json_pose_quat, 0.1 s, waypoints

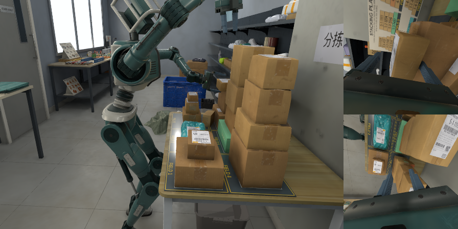R 488 -181 1336, 18 4 -98, 87 46 18, 44. L 555 269 1005, 98 3 -17, -17 0 -98, 104. Base. Camera 281 -1242 1307, -4 94 -34, 100 5 3
{"right": {"position": [0.488, -0.181, 1.336], "rotation": [0.066, 0.515, 0.852, 0.064], "gripper": 0.044}, "left": {"position": [0.555, 0.269, 1.005], "rotation": [0.464, -0.548, 0.535, -0.445], "gripper": 0.104}, "base": [0.000, 0.000, 0.000]}

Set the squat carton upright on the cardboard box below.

{"right": {"rotation": [0.063, 0.511, 0.855, 0.064]}, "left": {"position": [0.535, 0.268, 1.005], "rotation": [0.465, -0.547, 0.533, -0.448]}, "base": [0.000, 0.000, 0.001]}
